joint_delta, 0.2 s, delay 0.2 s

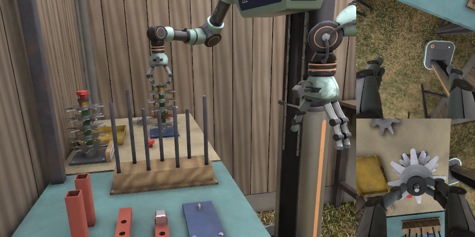R joints -10 49 113 48 -96 -142, 373 -405 246, 0 0 -100, -94 34 0, 35, tips 0 -25 145, 12 27 146, -12 26 146. L joints -53 69 131 39 -62 134, 203 362 188, 0 0 -100, 0 -100 0, 126, tips 0 75 145, 12 -74 147, -12 -74 147. Torso joints 932. Base. Camera 755 866 422, -33 -91 -25, -93 36 -5

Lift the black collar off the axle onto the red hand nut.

R509546532549485538485t500509497i500491498m500491498 L500501500500501500500 B500500500
